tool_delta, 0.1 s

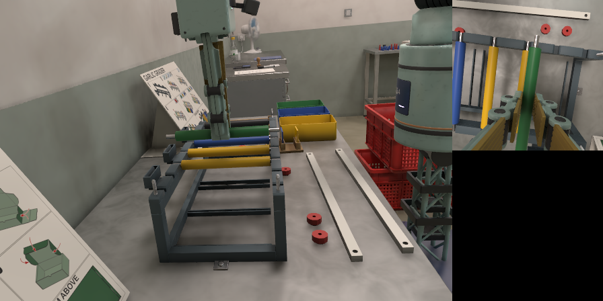R -25 170 646, 1 100 2, -11 2 -99, 19. Base. Camera 372, -3 32 95, 100 9 0

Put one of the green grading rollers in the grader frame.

R499538522498499500492
